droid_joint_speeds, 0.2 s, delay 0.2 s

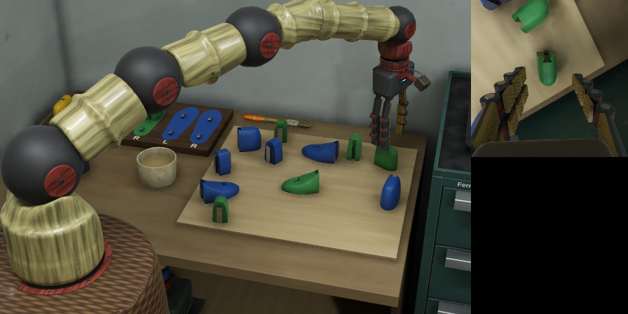R joints 35 68 7 32 1 68 -95, 741 -495 883, 6 -3 -100, 86 -50 7, 63. Torso joints 225. Base. Camera -885 -600 1822, 81 24 -53, 27 -96 -2

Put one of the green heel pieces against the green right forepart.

[0.00, 0.15, 0.02, -0.06, 0.00, -0.11, 0.00, 0.53, 0.000, 0.000, 0.000, 0.00]
